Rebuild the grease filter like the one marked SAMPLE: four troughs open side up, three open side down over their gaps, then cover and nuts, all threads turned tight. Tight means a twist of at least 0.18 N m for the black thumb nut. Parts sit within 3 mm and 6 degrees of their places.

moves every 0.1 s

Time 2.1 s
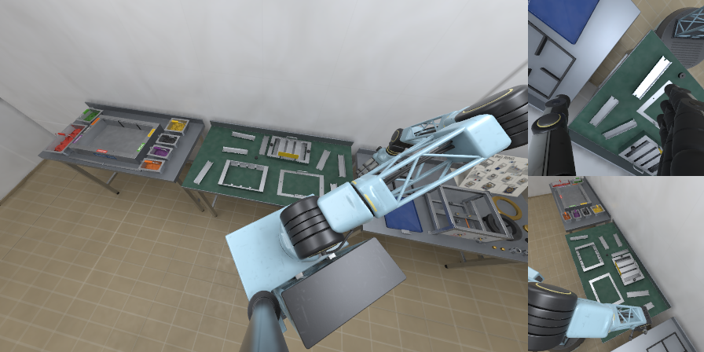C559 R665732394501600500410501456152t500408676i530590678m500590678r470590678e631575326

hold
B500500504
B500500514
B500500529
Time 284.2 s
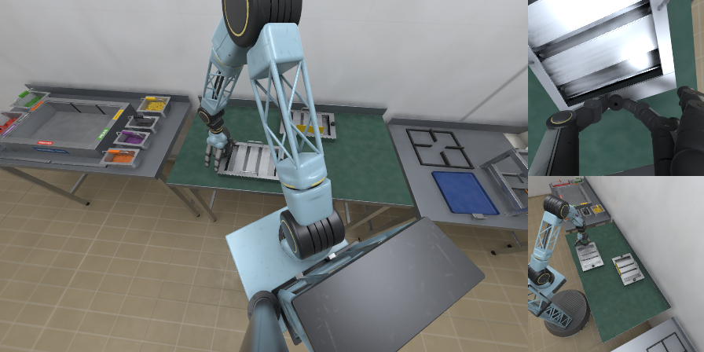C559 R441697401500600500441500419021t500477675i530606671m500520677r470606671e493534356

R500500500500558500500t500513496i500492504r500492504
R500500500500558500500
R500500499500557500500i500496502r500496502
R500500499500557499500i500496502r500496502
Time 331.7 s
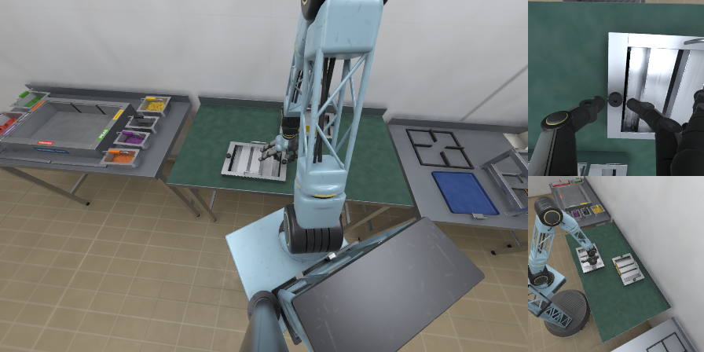C559 R524694389500600500400500504037t500469676i530624657m500529678r470624657e526519342

R500506500500468500500
R500507500500478500500
R500507500500481501500
R501504500500487501500
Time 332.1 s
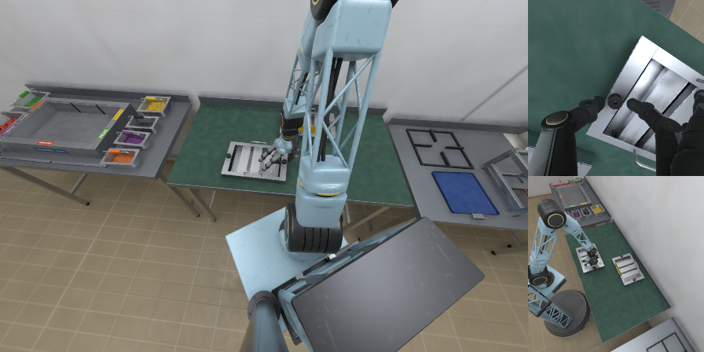C559 R524697389500600500406500466037t500469676i530624657m500529678r470624657e530521345

hold
hold
hold
hold
R500500500500501500500t500503500m500496500
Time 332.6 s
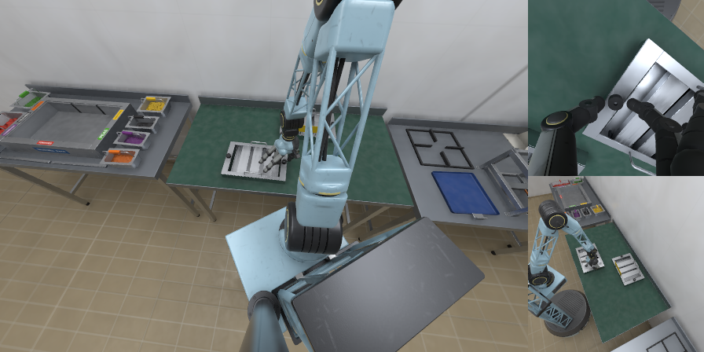C559 R524697389500600500408500461037t500469676i530624657m500529678r470624657e531521345

Rt500506500m500493500
R500500500500502500500t500509500m500490500
Rt500505500m500494500
R500500501500502500500t500505500m500495500
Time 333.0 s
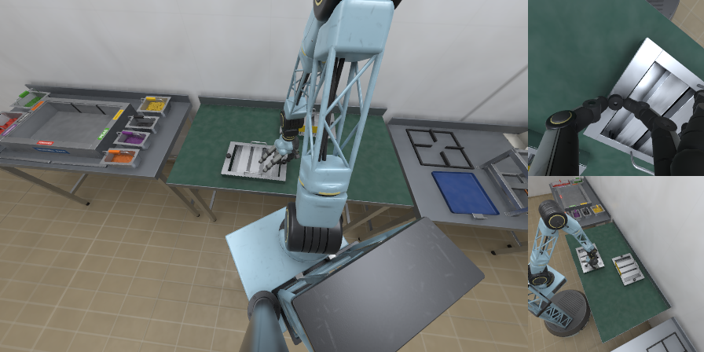C559 R524697389500600500407500463023t500475676i530624657m500522679r470624657e531521345

Rt500505498i500499501m500490496r500499501
R500500500500501500500t500516493i500494505m500474488r500495505
R500500500500502500500t500525489i500493506m500461479r500493506
R500500500500507500500i500492506m500463480r500493506
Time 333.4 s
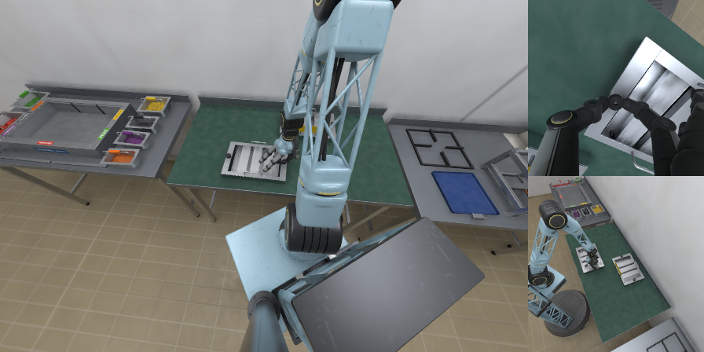C559 R524697389500600500407500464020t500477675i530621660m500520678r470622659e531521345

R500500500500515499500t500525489i500492506m500462480r500492506
R500500500500530499500i500492506r500492506
R500500500500543500500i500492505m500461480r500492506
R500500500500551500500i500492505r500492505e478500499
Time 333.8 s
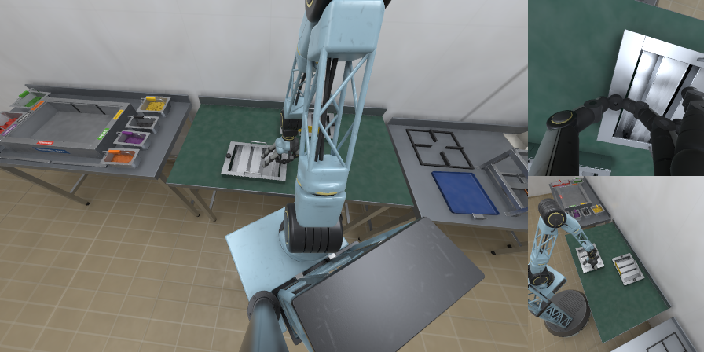C559 R524698389500600500400500502019t500477675i530610668m500520678r470611668e527521345

R500500500500552500500i500492505r500492505
R499500500500552499500i500492505
R500500500500552499500i500492504m500462480r500494503
R500500500500552499500i500493504
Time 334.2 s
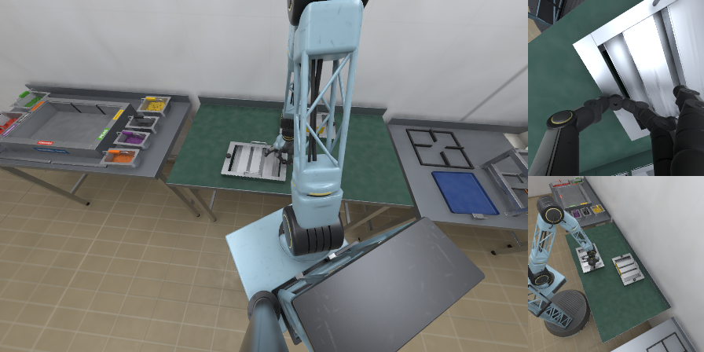C559 R524698389500600500427500568019t500477675i530601674m500520678r470603673e518521345

R499500500500552500500i500494503r500496502
R499500500499552500500r500495502
R499500500499552500500
R499500500499552499500
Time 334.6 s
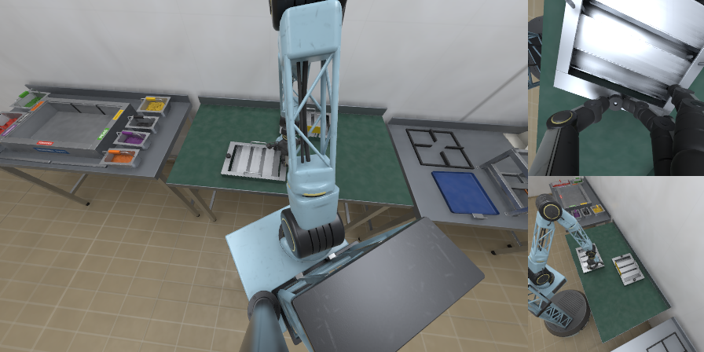C559 R524698389500600500491500600019t500477675i530595676m500519678r470597675e510522345

R499500500500552499500r500498501e472505498
R499500500500552500500
R499500500500548500500
R499500500500531500500
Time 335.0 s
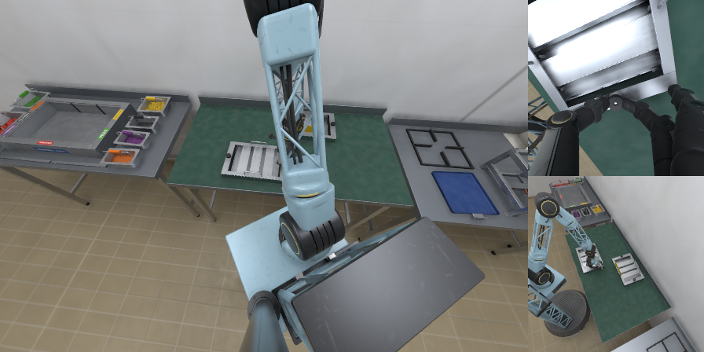C559 R525697389500600500552500586019t500477675i530595676m500520678r470595676e501524344

R499500500499513500500
hold
R499500501500499500500
hold
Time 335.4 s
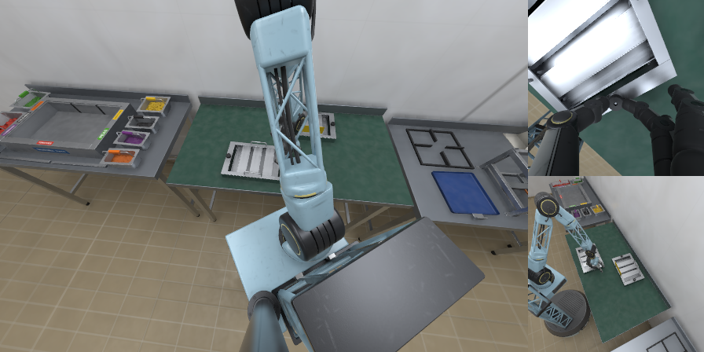C559 R524697389500600500568500573019t500477675i530595676m500520678r470595676e499525344

hold
hold
R499500500499515500500
R499500500499532500500
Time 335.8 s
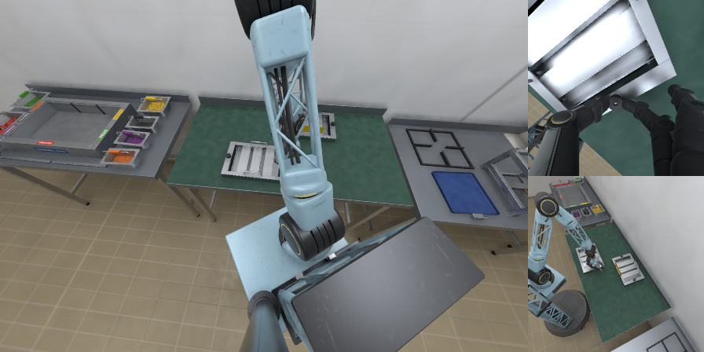C559 R524697389500600500572500569019t500477675i530595676m500520678r470595676e497525344

R498500501500542500500e475508500
R499500501500540500500
R499500501500526500500
R499500501500511500500
